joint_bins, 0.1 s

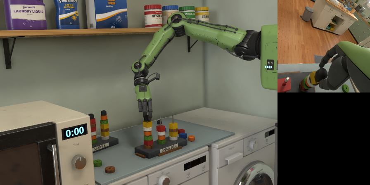R joints -46 124 91 40 72, 464 -373 183, 0 0 -100, 43 90 0, 17, tips 7 23 124, 24 67 126, 7 44 70, -10 41 62. Torso joints 773. Base. Camera 1114 745 508, -47 -86 -17, -87 49 -5

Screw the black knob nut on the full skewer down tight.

128 128 128 128 128 13 129 130 128 128 126 128 128 128 128 128 128 128 128 128 128 128
